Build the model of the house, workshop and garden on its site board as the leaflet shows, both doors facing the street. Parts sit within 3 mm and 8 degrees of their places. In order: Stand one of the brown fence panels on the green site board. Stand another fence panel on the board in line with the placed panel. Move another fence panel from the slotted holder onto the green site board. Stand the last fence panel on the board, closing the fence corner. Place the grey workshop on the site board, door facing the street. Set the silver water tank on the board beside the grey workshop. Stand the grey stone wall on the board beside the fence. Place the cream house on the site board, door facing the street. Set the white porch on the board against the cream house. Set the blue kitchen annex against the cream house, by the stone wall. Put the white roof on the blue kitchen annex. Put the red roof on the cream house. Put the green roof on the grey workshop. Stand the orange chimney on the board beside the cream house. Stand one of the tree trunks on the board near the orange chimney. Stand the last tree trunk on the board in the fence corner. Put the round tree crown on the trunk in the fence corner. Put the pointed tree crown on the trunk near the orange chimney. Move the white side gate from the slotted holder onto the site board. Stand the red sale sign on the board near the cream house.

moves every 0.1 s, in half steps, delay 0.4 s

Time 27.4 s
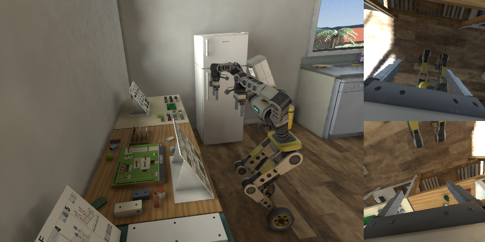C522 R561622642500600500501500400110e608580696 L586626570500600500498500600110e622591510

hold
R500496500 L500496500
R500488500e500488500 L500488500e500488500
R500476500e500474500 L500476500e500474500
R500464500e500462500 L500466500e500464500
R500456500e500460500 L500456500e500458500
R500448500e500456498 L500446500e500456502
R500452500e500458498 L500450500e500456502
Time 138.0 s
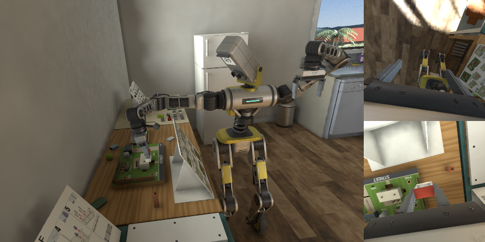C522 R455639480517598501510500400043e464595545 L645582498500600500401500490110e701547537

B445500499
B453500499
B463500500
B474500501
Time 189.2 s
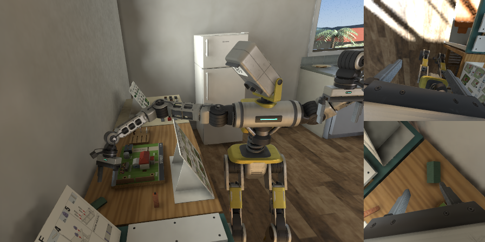C522 R403665458482591462410501544074e470596518 L638586430500600500400500507110e701551461

R496528501
R499514502
hold
hold
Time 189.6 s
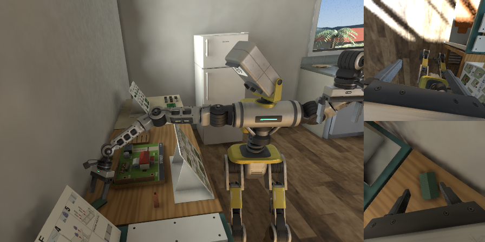C522 R393677452472587460419500558074e468601505 L638586430500600500400500507110e701551461

R498506510
R495512519
R495520513
R499528504
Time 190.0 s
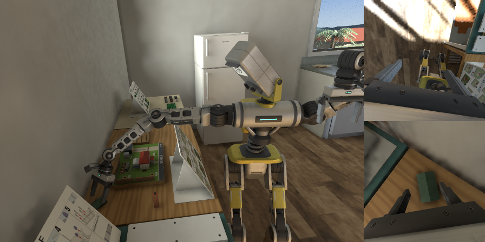C522 R393681452470587460420500560074e468602503 L638586430500600500400500507110e701551461

R500528500
R500522500500502500500
R500514500
R500508500
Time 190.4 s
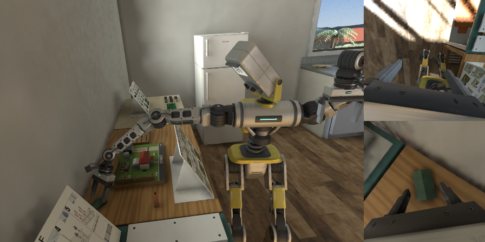C522 R392683455470587460420500560074e467603502 L638586430500600500400500507110e701551461

hold
hold
hold
R500500500500500500460
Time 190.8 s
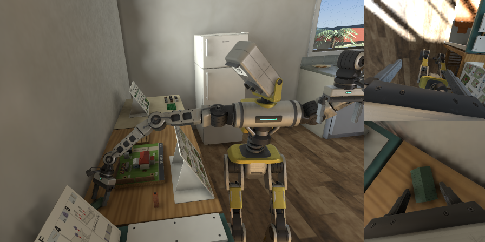C522 R392688455470587460420500560074e467604498 L638586430500600500400500507110e701551461

R500500500500500500460
R500502500500500500460
R500502500500500500460
R500500500500500500490
R500500500500500500490
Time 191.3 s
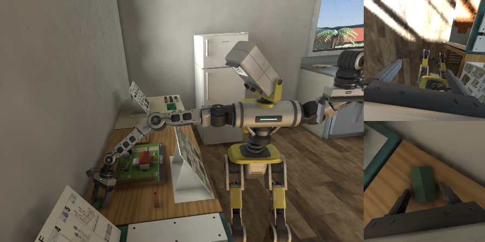C522 R392688455470587460420500560061e467605498 L638586430500600500400500507110e701551461

R500500500500500500490
hold
hold
hold
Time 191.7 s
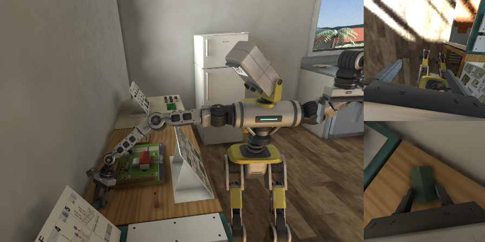C522 R392688455470587460420500560053e467605498 L638586430500600500400500507110e701551461

hold
R500484500
R501464503500498500500
R504438508498494499500
R507418517498490499500
R510410538500486500500
R515416559500482500500
R521434578500482500500
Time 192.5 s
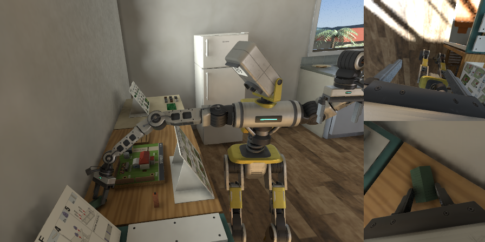C522 R392685455470587460420500560053e467603501 L638586430500600500400500507110e701551461

R525452590500482500500
R527468597500482500500
R527480597501484498500
R524490587501486498500
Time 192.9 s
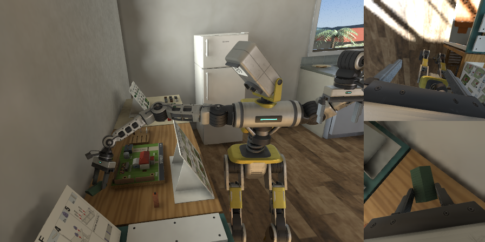C522 R394667463474587457415500552053e470596516 L638586430500600500400500507110e701551461

R521498571498488499500
R514504550
R506508530
R502504513
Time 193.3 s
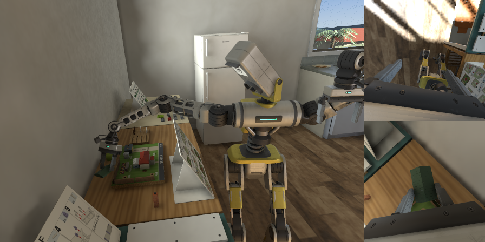C522 R400659483479587455409500541053e477592532 L638586430500600500400500507110e701551461

R501502504
hold
hold
R501500498 B497500502
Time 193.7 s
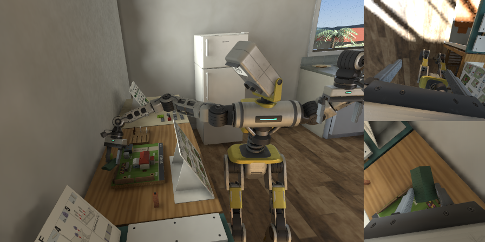C522 R403659495482586453407500536053e480593538 L638586430500600500400500507110e701551461

B489500508
B476500517
R500498504500500500500 B464499525
R501498503 B453499532
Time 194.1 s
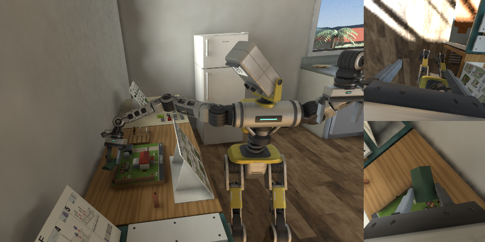C522 R403659495482586453407500536053e480593538 L638586430500600500400500507110e701551461

R500500500 B445498538
L501500503 B440498543
R500500500 B437497545
R498500499500498500500 B436497545
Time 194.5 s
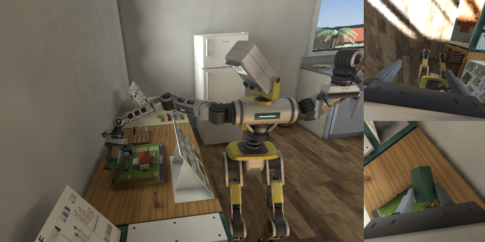C522 R404659496485587452405500530053e479593542 L643586444500600500400500501110e703551475

R498500499 B438497544
R500500500500500500500 B442498541
B449498536
B459499529
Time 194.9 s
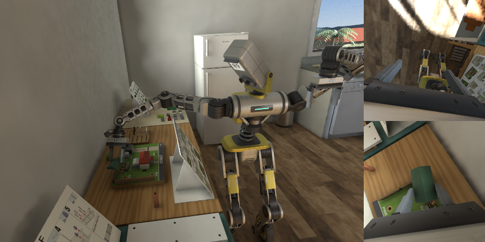C522 R408659497491587451402500518053e476593552 L651586477500600500401500488110e706551514

L500500497 B470499522
B481500514
R500500500 B493500504
B500500488
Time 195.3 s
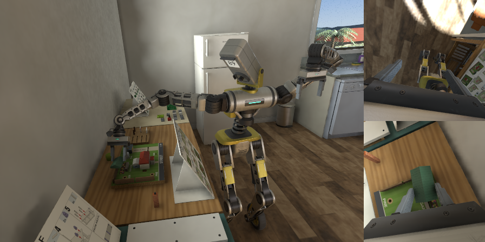C522 R410659499497586450400500506053e471593562 L654586508500600500403500476110e705551553

B501500469
R497502503 L497500497 B500500455
B499500450
B499500456
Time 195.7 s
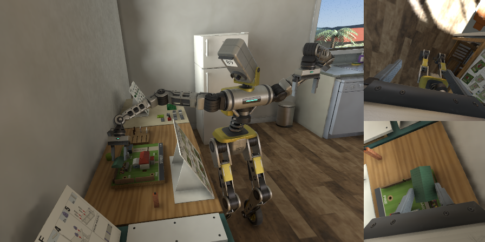C522 R410659500499586450400500502053e469593566 L654586517500600500404500473110e703551567

B500500472
hold
R502500497 L502500501
L502500501
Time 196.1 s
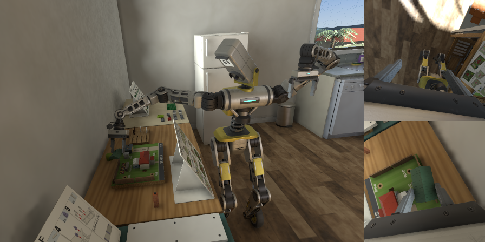C522 R402659525492587450401500516053e469593580 L646586508500600500401500486110e701550553

hold
hold
R501494514500498500500
R503488532500496500500
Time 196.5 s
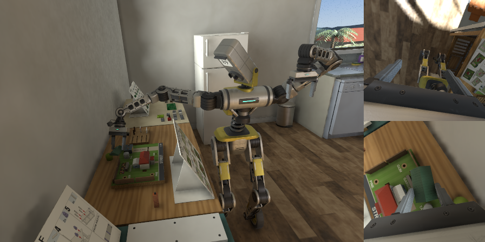C522 R401659530491587451402500519053e469593586 L644586506500600500401500489110e700550547

R506492559500492500500
R509500581500486500500
R511508597500482500500
R511514601500480500500
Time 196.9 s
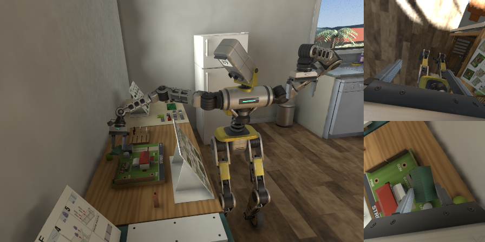C522 R401659532491587451402500518053e470593586 L644586506500600500401500489110e700551548

R510524603500480500500
R510532596500480500500
R509540577501484498500
R507544552501488498500
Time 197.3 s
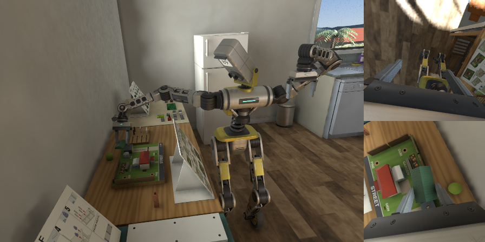C522 R403659550496587450400500507053e473595593 L644586507500600500401500489110e700551548

R503538527502492501500
R500526512502496501500
R500514504
hold
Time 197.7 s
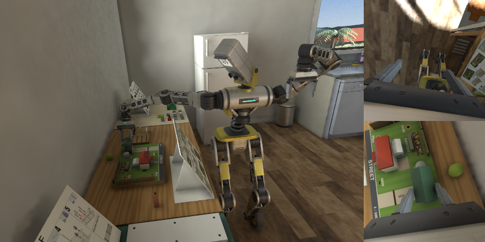C522 R405667569503586450400500494053e474602595 L644586507500600500401500489110e700551548

hold
hold
R500506500
R500512500
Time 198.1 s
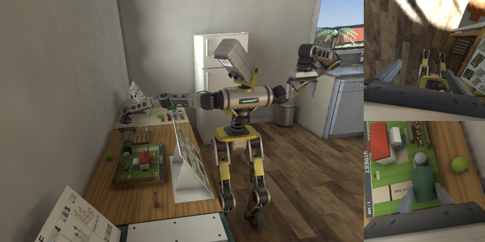C522 R405672571505587450400500491053e473607592 L644586507500600500401500489110e700551548

R500514500
R500512500
R500510500
R500508500
R500506500
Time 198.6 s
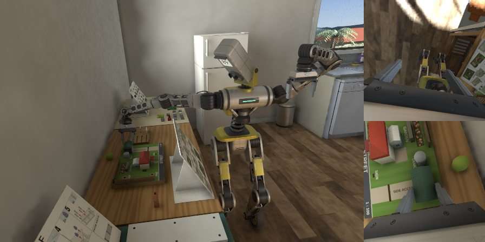C522 R405673571505587450400500491053e472608592 L644586507500600500401500489110e700551548

R500504500
hold
hold
R500504500500500500510
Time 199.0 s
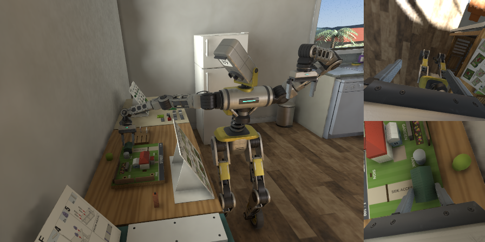C522 R405675571505587450400500491053e472610591 L644586507500600500401500489110e700551548

hold
hold
R500500500
R500490500
R500476500
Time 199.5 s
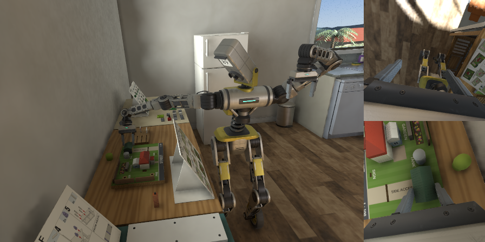C522 R405675571505587450400500491053e472610590 L644586507500600500401500489110e700550548

R505462491
R512450475
R522452450503500499500
R534466425504502500500
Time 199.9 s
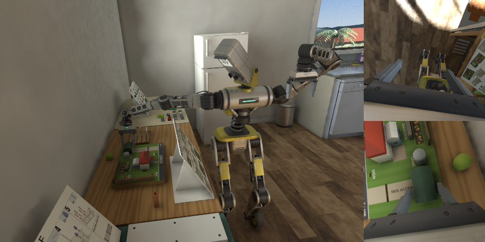C522 R405675571505587450400500491063e472610591 L644586507500600500401500489110e700551548

R542480411506502501500
R545488406506502501500
R543492405507502500496
R543494405507502500500
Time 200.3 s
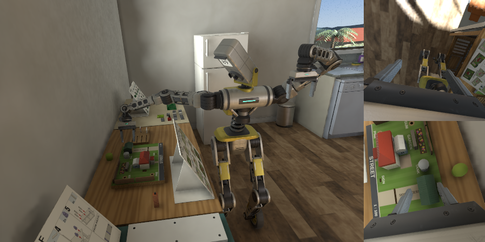C522 R408666566505587451400500491063e475600597 L644586507500600500401500489110e700550548

R543496405507500500495e489472475
R545498406507500500500
R545500406509502501496
R545500406509502501500
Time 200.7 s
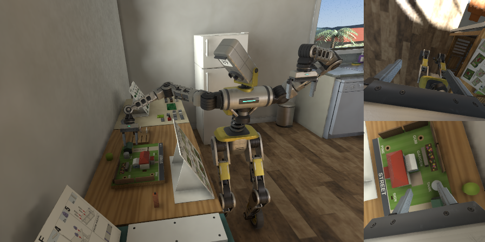C522 R417663546503590456400500493059e477590598 L644586507500600500401500489110e700550548

R543500405506502501495
R543500405506502501500
R544500408507502500500
R545500406507502500500
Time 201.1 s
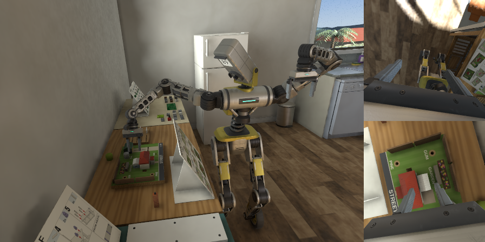C522 R426662525502592462400500494050e474583591 L644586507500600500401500489110e700550548

R543500405509502501500e480512435
R543500405509502501500
R542500407507502500500
R542500407507502500500
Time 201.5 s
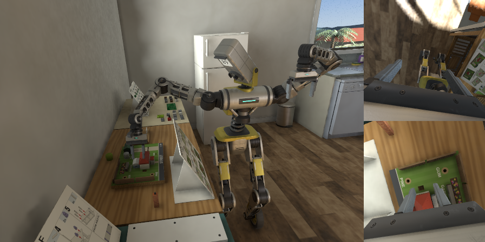C522 R436662505502594467400500495045e469578578 L644586507500600500401500489110e700550548

R542500407506504501500
R542502407506504501500
R542504407509502501500
R544506408509502501500
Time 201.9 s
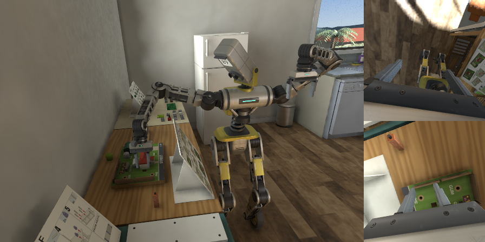C522 R446662484501596474400500497045e465583563 L644586507500600500401500489110e700550548

R540508415
R533510427502500501500
R524512447502500501500
R516516468
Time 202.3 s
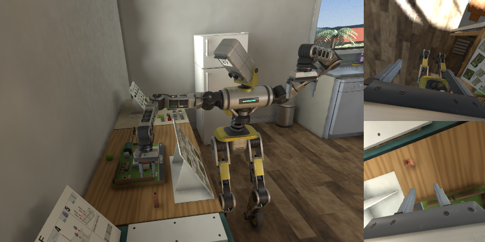C522 R455662463501598479400500499045e463598545 L644586507500600500401500489110e700550548

R506514485
hold
hold
hold
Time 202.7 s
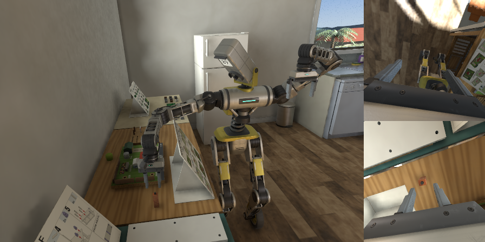C522 R462665448500598483400500500045e468612529 L644586507500600500401500489110e700550548

Re497490501
Re496482502
Re497480498
Re497482501
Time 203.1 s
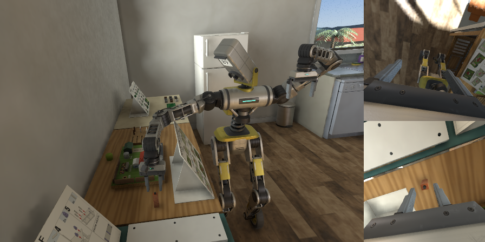C522 R463666446500598483400500500045e470613527 L644586507500600500401500489110e700550548

R500500500e497480501
Re498482499
hold
Re498484499
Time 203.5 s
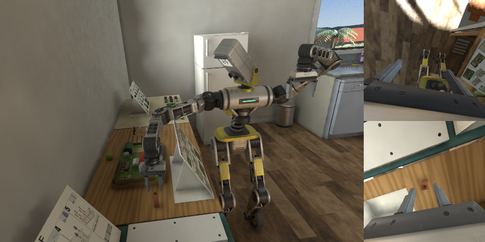C522 R463666446500598483400500499045e469610527 L644586507500600500401500489110e700550548

hold
Re498482499
hold
Re498488499
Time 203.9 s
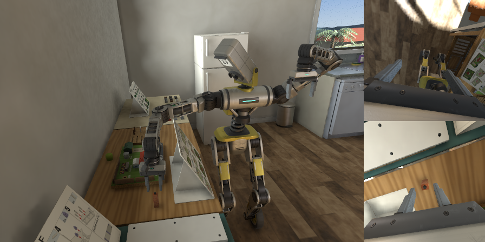C522 R463667446500598483400500499045e469607527 L644586507500600500401500489110e700550548

hold
hold
hold
hold
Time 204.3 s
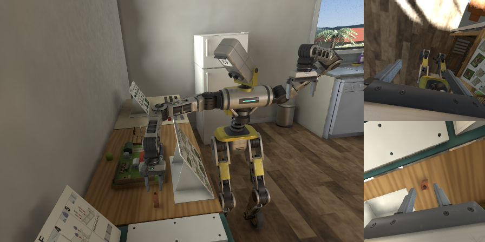C522 R463666446500598482400500500045e468604527 L644586507500600500401500489110e700550548

R500516500
R500530500
R500538500
R500536500
R500530500
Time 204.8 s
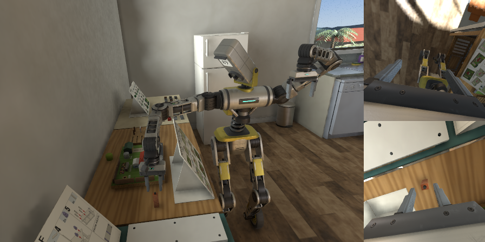C522 R463666446500598482400500500045e468603527 L644586507500600500401500489110e700551548

R500522500
R500514500
R500508500
hold
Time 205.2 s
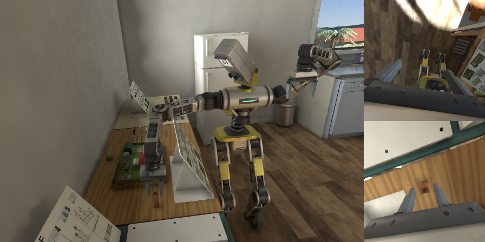C522 R463674446500598483400500500045e469604526 L644586507500600500401500489110e700551548

hold
R500500500500500500460
R500500500500500500460
R500500500500500500471
